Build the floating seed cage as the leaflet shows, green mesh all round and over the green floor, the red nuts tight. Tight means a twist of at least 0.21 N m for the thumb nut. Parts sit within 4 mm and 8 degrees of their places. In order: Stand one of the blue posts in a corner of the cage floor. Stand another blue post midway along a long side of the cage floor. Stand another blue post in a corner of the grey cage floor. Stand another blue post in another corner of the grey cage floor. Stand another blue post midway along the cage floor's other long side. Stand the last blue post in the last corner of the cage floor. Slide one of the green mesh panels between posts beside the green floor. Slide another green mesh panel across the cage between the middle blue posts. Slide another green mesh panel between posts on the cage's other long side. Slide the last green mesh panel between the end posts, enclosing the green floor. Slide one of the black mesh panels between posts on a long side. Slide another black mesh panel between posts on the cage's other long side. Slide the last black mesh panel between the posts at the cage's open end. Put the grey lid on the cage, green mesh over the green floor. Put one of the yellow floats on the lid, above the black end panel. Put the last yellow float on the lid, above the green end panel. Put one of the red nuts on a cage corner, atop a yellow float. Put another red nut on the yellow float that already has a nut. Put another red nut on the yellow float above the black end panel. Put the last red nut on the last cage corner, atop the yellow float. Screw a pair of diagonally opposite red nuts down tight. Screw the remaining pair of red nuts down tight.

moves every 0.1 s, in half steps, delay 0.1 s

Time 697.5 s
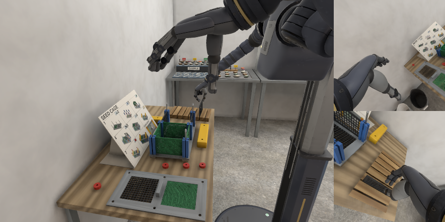C524 R556631594510599497405510529013t515533624i524561625m506561625r490540566l478539560e634530578 L506526348474595515583530453096t515512623i521394624m504394625r487393622l472396602e606525312

R500516500
R498530498500500498500
R498536498
R498532500500500498500
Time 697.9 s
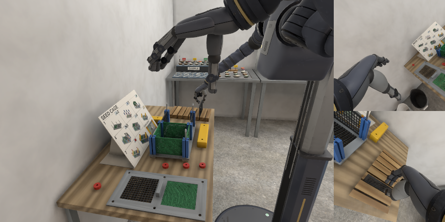C524 R555636594511599497405511529013t515533624i524561625m506561625r490540566l478539560e634533577 L506526348474595515583530453096t515512623i521394624m504394625r487393622l472396602e606525312

R500518500
R500506500
hold
hold
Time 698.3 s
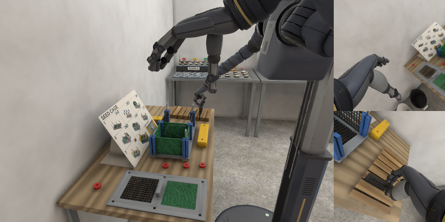C524 R555639594511599496405512529013t515533624i524561625m506561625r490540566l478539560e633538576 L506526348474595515583530453096t515512623i521394624m504394625r487393622l472396602e606525312

hold
Rt502513498i497491497m498492496
hold
Rt502513497i498491497m499492496
Rt502514495i499492496m500492495
